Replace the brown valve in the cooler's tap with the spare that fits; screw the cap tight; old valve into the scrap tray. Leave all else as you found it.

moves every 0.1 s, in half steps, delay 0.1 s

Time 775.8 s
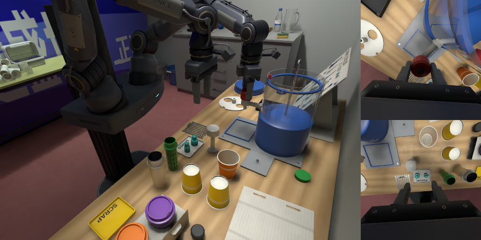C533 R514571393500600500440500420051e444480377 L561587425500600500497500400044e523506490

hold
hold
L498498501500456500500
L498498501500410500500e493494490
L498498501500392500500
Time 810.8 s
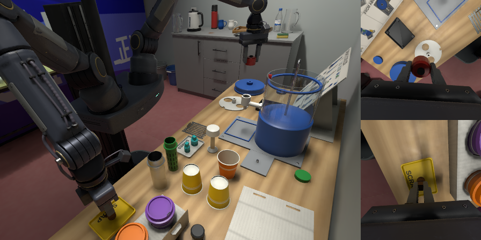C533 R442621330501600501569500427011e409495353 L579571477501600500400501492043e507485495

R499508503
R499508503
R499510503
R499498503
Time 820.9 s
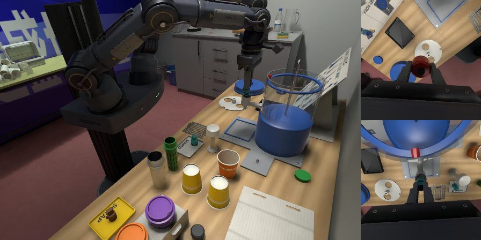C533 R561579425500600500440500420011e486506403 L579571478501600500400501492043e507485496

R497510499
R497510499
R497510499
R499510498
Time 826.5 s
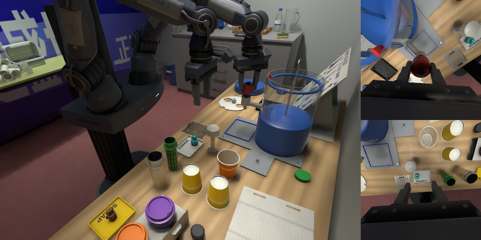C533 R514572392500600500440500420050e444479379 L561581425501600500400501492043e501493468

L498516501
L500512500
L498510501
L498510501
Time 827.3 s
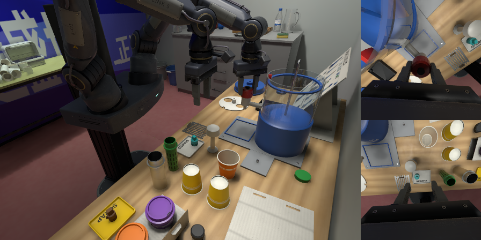C533 R514572392500600500440500420050e444479379 L561585425501600499400501492043e502495467

L494496505496500491500
L494498505494500492500
hold
L498502501
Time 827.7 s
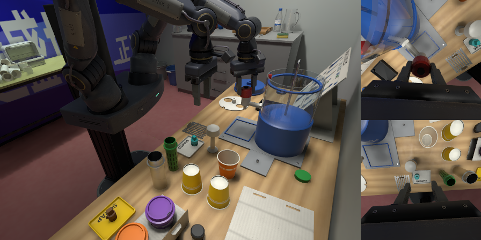C533 R514572392500600500440500420050e444479379 L560585426507600496401506492043e499491469

L502502499499500498500
L504500498
L505500496
L505502496501500502500
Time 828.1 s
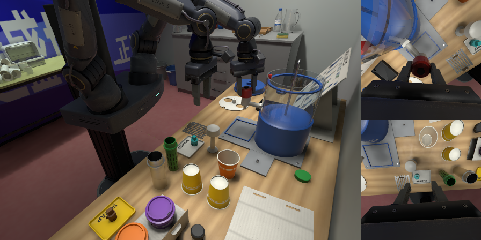C533 R514572392500600500440500420050e444479379 L561585425507600495401507492043e499491469

L504502498503500505500
L503502501505500506500
L501502502505500506500
L499502503504500505500
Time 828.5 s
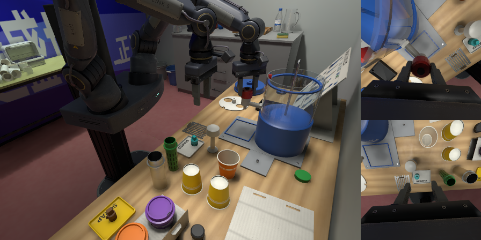C533 R514572392500600500440500420050e444479379 L561586425502600499400502492043e501494467

hold
hold
L499502503503544501500
L499502503503590501500
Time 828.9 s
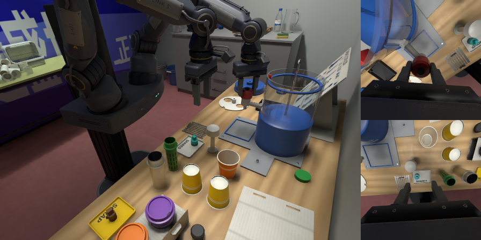C533 R514572392500600500440500420050e444479379 L561586425501600500400501496043e502495467

L499502503503606501500
L499502503502608499500
L499502503503608501500
L499502503503608501500
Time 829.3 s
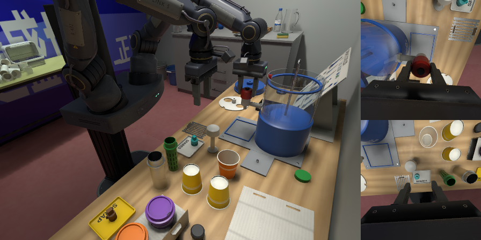C533 R514572392500600500440500420050e444479379 L561586425501600500426501567043e505495471

L499502503503608501500
L499502503503606501500
L499502503503608501500
L499502503503606501500
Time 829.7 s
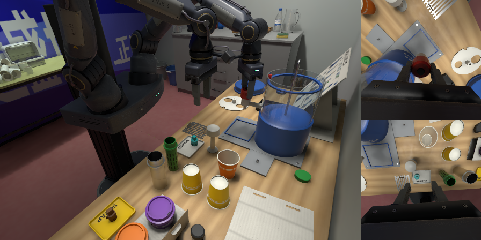C533 R514572392500600500440500420050e444479379 L561586425501600499498501600043e509496476

L499502503503606501500
L499502503504608498500
L499502503504608498500
L501502502504608498500
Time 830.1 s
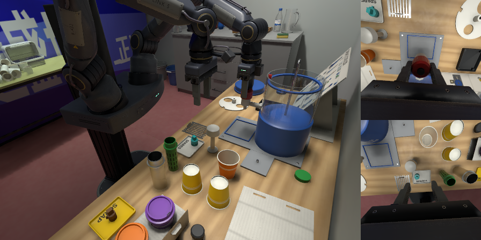C533 R514572392500600500440500420050e444479379 L561586425501600499570500572043e513497480

L501502502504610498500
L501502502504608498500
L501502502504608498500
L499502503502608499500
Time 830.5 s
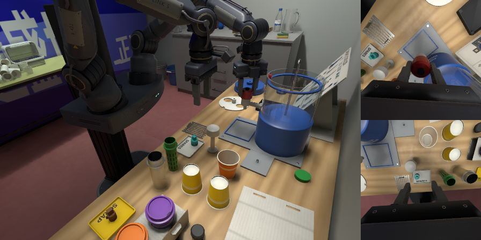C533 R514572392500600500440500420050e444479379 L561586425500600500600500499043e517500484

L501500502501606497500
L499500503501608497500
L499500503502608499500
L501500502502608499500e518522516
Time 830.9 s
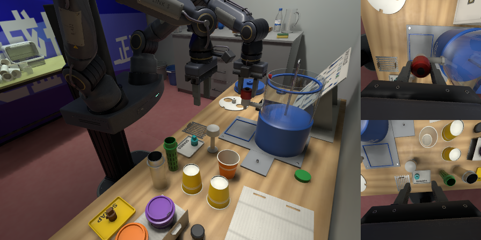C533 R514572392500600500440500420050e444479379 L561586425500600500568500427043e520502487

L499500503502606499500
L499500503502598499500
L499500503502560499500
L499500503502520499500
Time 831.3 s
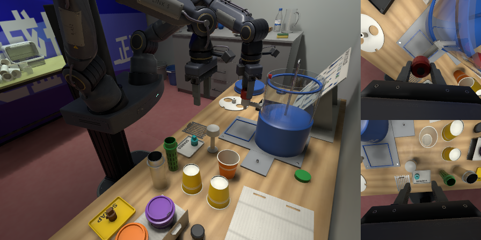C533 R514572392500600500440500420050e444479379 L561586425501600500501500400043e523506490

hold
hold
L499500503502500499510
L499500503502500499508
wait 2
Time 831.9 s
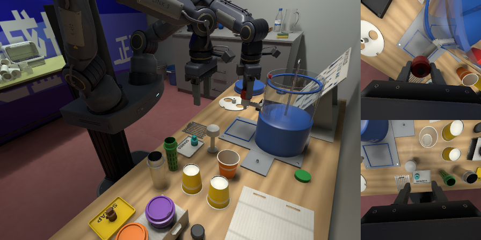C533 R514572392500600500440500420050e444479379 L561587425501600500498500400048e523506491

L498498501500492500500
L498498501500456500500
L498498501497416499500
L498498501497396499500
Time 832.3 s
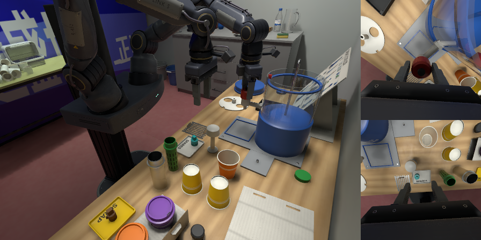C533 R514572393500600500440500420050e444479379 L561587425501600501511500401051e523506490

L498498501500394500500
L498498501500392500500
L497498499497394499500
L498498501497394499500
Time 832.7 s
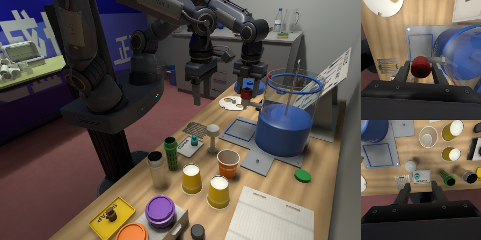C533 R514572392500600500440500420050e444479379 L561587425501600500579500438051e520502487

L498498501500394500500
L498496501500394500500
L498498501497394499500
L498498501497394499500
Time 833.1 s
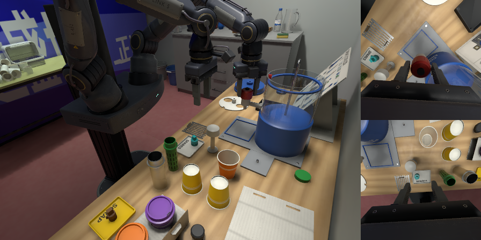C533 R514572392500600500440500420050e444479379 L561587425501600501599499513051e516500483

L497498504498394501500
L498498501500392500500
L498498501500396500500e490498483
L496498502498394501500
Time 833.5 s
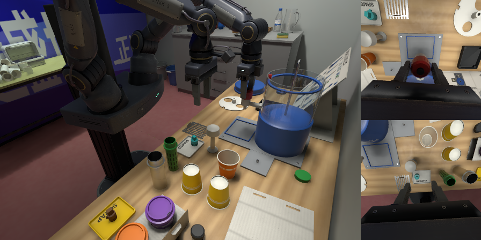C533 R514572392500600500440500420050e444479379 L561586425501600500559499581051e512497479

L499498503497392499500
L498498501499394498500
L496498502500394500500
L498498501498396501500
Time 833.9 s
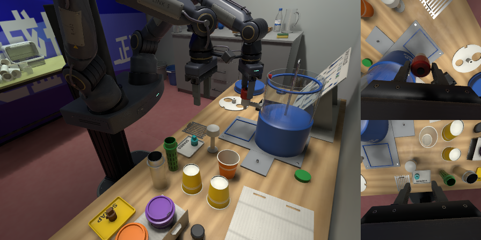C533 R514572392500600500440500420050e444479379 L561586425501600500482500598051e509496476

L499498503497396499500
L499498503499394498500
L498498501500394500500
L498498501498394501500
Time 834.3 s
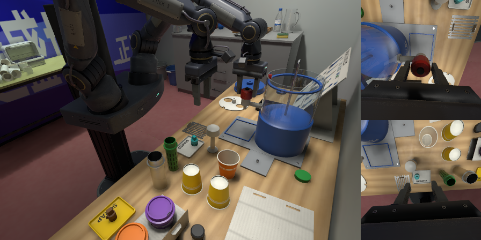C533 R514572392500600500440500420050e444479379 L561586425501600500417501556051e505495471

L498498501499402498500
L498498501499440498500
L498498501500478500500
hold
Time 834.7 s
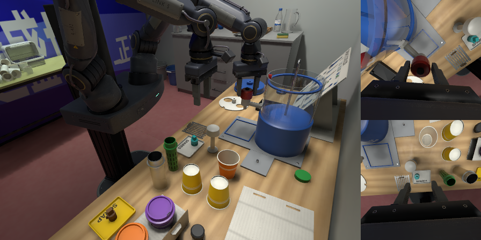C533 R514572392500600500440500420050e444479379 L561586425501600500400501494051e502495467

L499500503500502500483
hold
hold
hold
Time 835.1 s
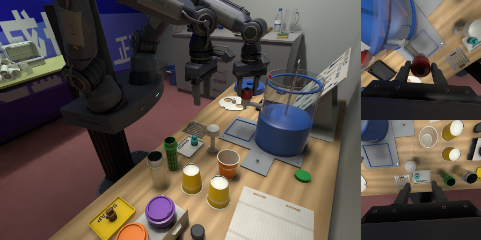C533 R514572392500600500440500420050e444479379 L561586425501600500400501492044e502495466

L498498501500506500500
L496498502499544498500
L496498502500586500500
L496498502500602500500
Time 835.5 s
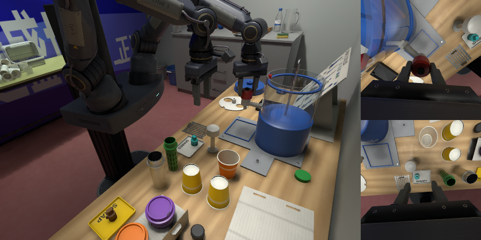C533 R514572392500600500440500420050e444479379 L561586425501600500400501506043e502495468

L496498502500606500500
L496498502502606499500
L496498502502608499500
L496500502502608499500
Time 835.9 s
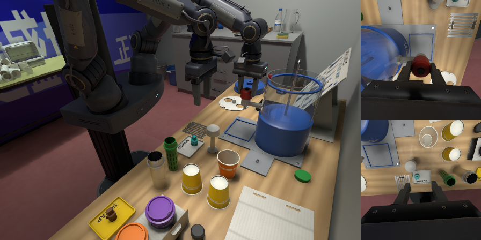C533 R514572392500600500440500420050e444479379 L561586425501600500434501575043e506495472

L496500502502606499500
L496500502502606499500
L496500502502608499500
L496500502503610501500
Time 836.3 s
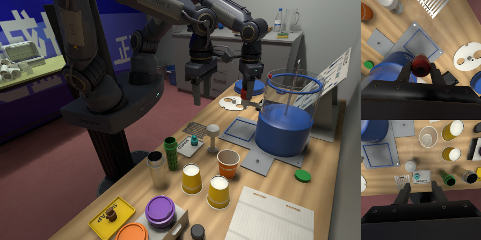C533 R514572392500600500440500420050e444479379 L561586425501600500507500600043e510496477

L496500502503606501500
L496500502504606498500
L496500502504606498500
L496500502504608498500
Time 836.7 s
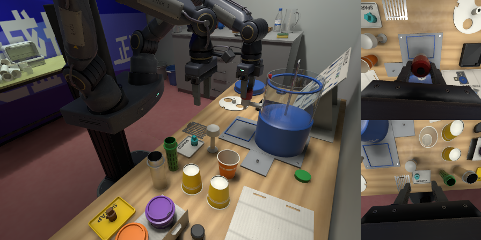C533 R514572393500600500440500420050e444479379 L561586425501600499577500564043e514498481

L496500502504606498500
L496500502504606498500
L496500502504606498500
L496500502503606496500e518518516
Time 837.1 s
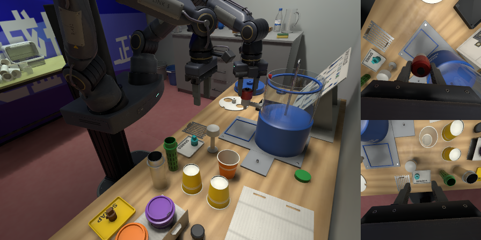C533 R514572393500600500440500420050e444479379 L561586425500600499599500488043e517500485

L496500502503606496500
L496500502501606497500
L496500502502606499500
L496500502502608499500
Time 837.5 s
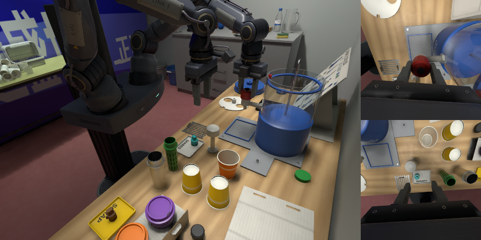C533 R514572392500600500440500420050e444479379 L561586425501600500561500421043e521503489

L498500501502600499500
L498500501502564499500
hold
hold
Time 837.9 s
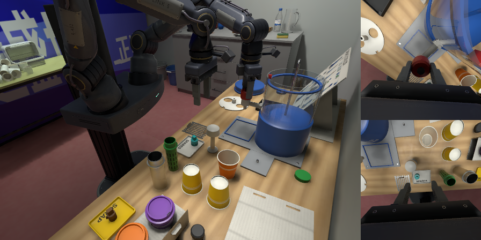C533 R514572393500600500440500420050e444479379 L561587425501600500499500400043e523506491

hold
L496500502502500499510
L496500502502500499508
hold
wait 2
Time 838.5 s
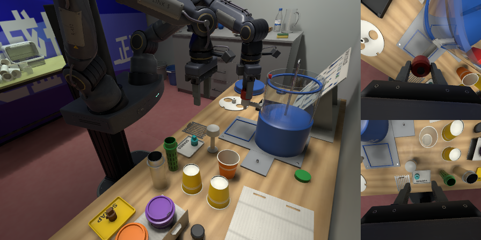C533 R514572393500600500440500420050e444479379 L561587425501600500498500400053e523506491

hold
L501498502499476498500
L501498502497434499500
L498498501498406501500
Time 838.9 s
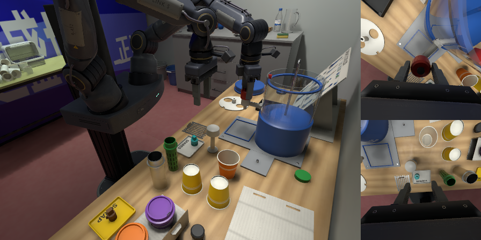C533 R514572392500600500440500420050e444479379 L561587425501600500505500400051e523506490

L498498501498396501500
L498498501499392498500
L496498502499394498500
L498498501498394501500
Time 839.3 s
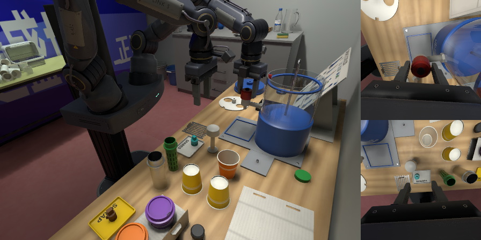C533 R514572392500600500440500420050e444479379 L561587425501600500572499431051e520502488

L499498503498394501500
L499498503500394500500
L498498501499396498500
L498500501499394498500
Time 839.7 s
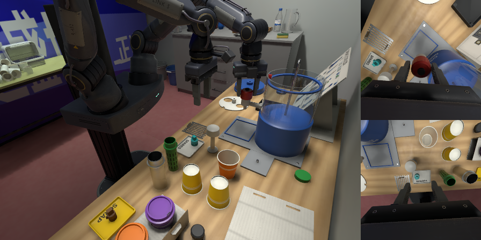C533 R514572392500600500440500420050e444479379 L561587425501600500600499504051e517500484

L498500501498394501500
L498498501498396501500e491496486
L498498501497394499500
L498498501499396498500
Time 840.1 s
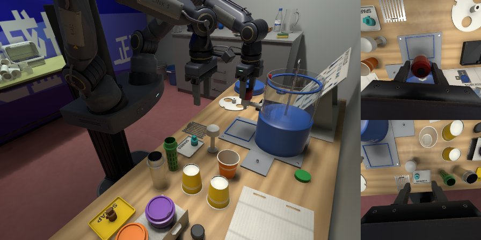C533 R514572392500600500440500420050e444479379 L561587425501600500566499575051e513498480

L499498503500394500500
L498498501498392501500
L498498501497396499500
L499498503499396498500
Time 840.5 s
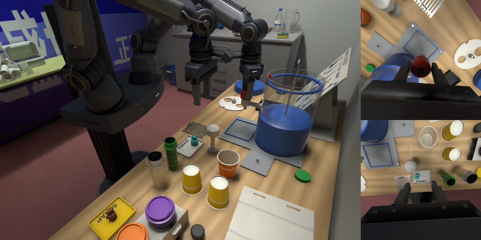C533 R514572392500600500440500420050e444479379 L561587425501600500492500600051e510496476

L499500503500392500500
L498500501498392501500
L498498501497394499500
L498498501499394498500
